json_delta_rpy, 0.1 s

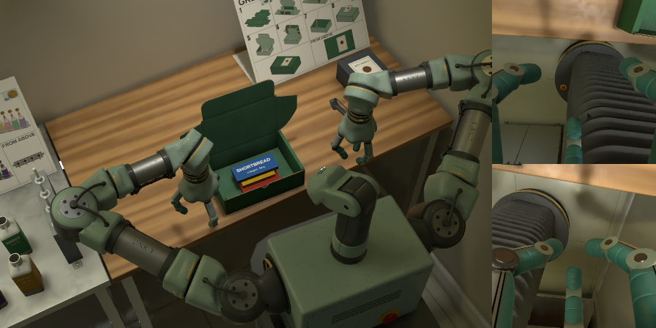R 381 -221 960, 0 0 -100, -26 -97 0, 28, tips 0 -22 147, 19 11 147, -19 11 147. L 370 198 960, 1 0 -100, 64 -77 0, 83, tips 0 58 147, 39 -22 146, -39 -22 147. Base. Camera -472 350 2262, 57 -18 -80, -36 -93 -4

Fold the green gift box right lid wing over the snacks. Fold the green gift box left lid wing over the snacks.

{"right": {"position": {"x": 0.4, "y": 0.0, "z": -0.1}, "grip": 0.20}, "left": {"position": {"x": 0.3, "y": 0.0, "z": -0.2}}, "base": {"forward": -2.3, "left": -3.9, "turn_left": 0.9}}
